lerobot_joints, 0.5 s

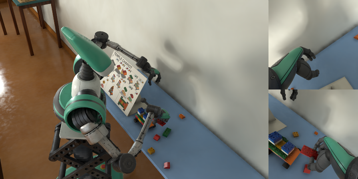R joints 44 27 -51 113 39 -74 27, 450 26 105, -9 12 -99, 80 60 0, 17, tips 17 23 107, 17 65 108, 7 44 64, -10 43 57, -22 42 51. L joints 121 85 -125 126 48 -70 80, 459 359 152, 0 0 -100, -87 -49 0, 42, tips 15 -18 124, 24 -75 125, 6 -75 125, -10 -40 66, -21 -39 59. Torso joints 245. Base. Camera 190 -1113 1285, 7 78 -63, 100 -7 3
{"right_j1.pos": 43.6, "right_j2.pos": 27.1, "right_j3.pos": -51.1, "right_j4.pos": 113.0, "right_j5.pos": 39.4, "right_j6.pos": -74.4, "right_j7.pos": 26.8, "right_grip.pos": 18, "right_thumb_x.pos": 16.7, "right_thumb_y.pos": 22.9, "right_thumb_z.pos": 107.0, "right_index_x.pos": 17.4, "right_index_y.pos": 65.1, "right_index_z.pos": 108.1, "right_middle_x.pos": 6.7, "right_middle_y.pos": 44.5, "right_middle_z.pos": 63.8, "right_ring_x.pos": -9.8, "right_ring_y.pos": 43.0, "right_ring_z.pos": 57.1, "right_little_x.pos": -21.8, "right_little_y.pos": 41.5, "right_little_z.pos": 51.4, "left_j1.pos": 121.1, "left_j2.pos": 84.9, "left_j3.pos": -125.0, "left_j4.pos": 126.1, "left_j5.pos": 48.2, "left_j6.pos": -70.2, "left_j7.pos": 80.2, "left_grip.pos": 43, "left_thumb_x.pos": 15.0, "left_thumb_y.pos": -18.4, "left_thumb_z.pos": 124.4, "left_index_x.pos": 23.9, "left_index_y.pos": -75.1, "left_index_z.pos": 125.0, "left_middle_x.pos": 6.0, "left_middle_y.pos": -75.3, "left_middle_z.pos": 125.0, "left_ring_x.pos": -9.8, "left_ring_y.pos": -40.4, "left_ring_z.pos": 66.1, "left_little_x.pos": -21.5, "left_little_y.pos": -39.4, "left_little_z.pos": 59.5, "t1.pos": 244.8, "forward.pos": 0.0, "left.pos": 0.0, "turn_left.pos": 0.0}

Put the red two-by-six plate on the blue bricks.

{"right_j1.pos": 42.7, "right_j2.pos": 13.5, "right_j3.pos": -61.4, "right_j4.pos": 119.1, "right_j5.pos": 20.6, "right_j6.pos": -88.2, "right_j7.pos": 48.0, "right_grip.pos": 2, "right_thumb_x.pos": 16.2, "right_thumb_y.pos": 25.9, "right_thumb_z.pos": 104.8, "right_index_x.pos": 18.5, "right_index_y.pos": 58.5, "right_index_z.pos": 104.9, "right_middle_x.pos": 6.6, "right_middle_y.pos": 44.1, "right_middle_z.pos": 63.3, "right_ring_x.pos": -9.8, "right_ring_y.pos": 43.3, "right_ring_z.pos": 56.1, "right_little_x.pos": -21.7, "right_little_y.pos": 41.6, "right_little_z.pos": 51.1, "left_j1.pos": 121.1, "left_j2.pos": 84.9, "left_j3.pos": -125.0, "left_j4.pos": 126.1, "left_j5.pos": 48.2, "left_j6.pos": -70.2, "left_j7.pos": 80.3, "left_grip.pos": 43, "left_thumb_x.pos": 14.9, "left_thumb_y.pos": -18.5, "left_thumb_z.pos": 124.4, "left_index_x.pos": 23.9, "left_index_y.pos": -75.1, "left_index_z.pos": 125.0, "left_middle_x.pos": 6.0, "left_middle_y.pos": -75.3, "left_middle_z.pos": 125.0, "left_ring_x.pos": -9.9, "left_ring_y.pos": -40.6, "left_ring_z.pos": 65.3, "left_little_x.pos": -20.9, "left_little_y.pos": -39.4, "left_little_z.pos": 58.9, "t1.pos": 244.8, "forward.pos": -0.1, "left.pos": -0.1, "turn_left.pos": 0.0}
